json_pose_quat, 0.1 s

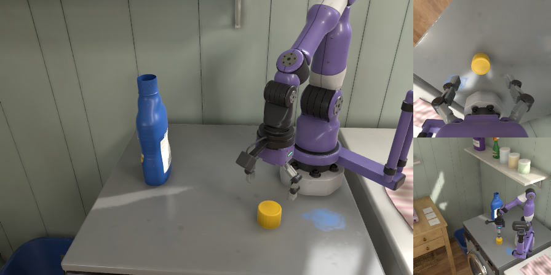R 192 33 83, 2 0 -100, 19 -98 1, 82. Camera 631 383 529, -54 -67 -50, -77 64 -3
{"arm": {"position": [0.192, 0.033, 0.083], "rotation": [0.003, 0.995, 0.097, 0.011], "gripper": 0.082}}

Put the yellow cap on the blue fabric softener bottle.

{"arm": {"position": [0.191, 0.035, 0.076], "rotation": [-0.002, 0.994, 0.105, 0.001]}}
